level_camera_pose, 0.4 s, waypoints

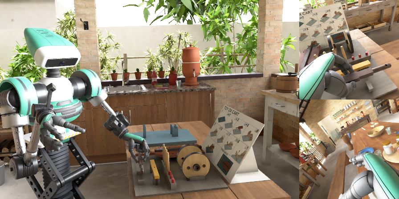R -251 252 769, 89 34 -30, -29 -8 -95, 96, tips 15 -12 123, 21 106 124, 4 106 125, -13 107 122, -28 104 102. L -60 496 1123, 16 89 -43, -98 12 -13, 17, tips 15 -30 124, 24 -62 125, 6 -62 125, -10 -42 57, -22 -41 52. Base. Camera 603, -1 19 98, 100 4 0
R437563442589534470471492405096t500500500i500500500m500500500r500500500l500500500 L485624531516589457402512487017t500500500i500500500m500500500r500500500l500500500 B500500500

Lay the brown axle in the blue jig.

L493601541516589457402512487003t501485495i499508497m500507498r499499499
